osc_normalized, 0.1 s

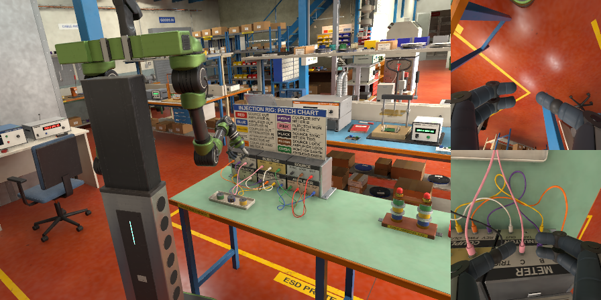R 544 -239 180, 20 7 -98, 15 98 10, 27, tips 0 -22 130, 12 22 131, -12 21 131. L 372 319 135, 25 11 -96, -42 91 0, 27, tips 0 23 129, 12 -21 131, -12 -21 131. Base. Camera -1069 -805 838, 88 35 -33, 34 -94 -9

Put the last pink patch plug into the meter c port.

[-0.077, 0.024, 0.036, 0.000, 0.000, 0.000, 0.58, 0.000, 0.000, 0.000, 0.000, 0.000, 0.000, 0.000, 0.000, 0.000, 0.000, 0.000, 0.000, 0.000, 0.000, 0.000, 0.57, 0.000, 0.000, 0.000, 0.000, 0.000, 0.000, 0.000, 0.000, 0.000, 0.000, 0.000, 0.000]
